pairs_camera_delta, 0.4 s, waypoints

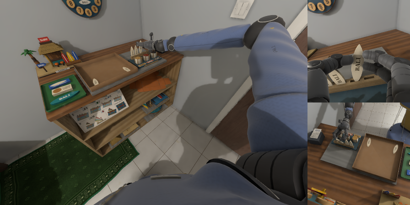R -114 -513 912, -65 -39 65, 75 -24 62, 19, tips 0 -23 159, 15 17 161, -15 20 161. Base. Camera 457, 0 -67 -74

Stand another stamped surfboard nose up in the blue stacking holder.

position x=+2 y=+15 z=-11 rotation rx=+14.7 ry=-1.7 rz=+0.2 grip=-15 thumb thumb_x=+0 thumb_y=+11 thumb_z=-6 index index_x=+0 index_y=-8 index_z=-4 middle middle_x=+0 middle_y=-9 middle_z=-4 | base forward=+0 left=+0 turn_left=+0.0
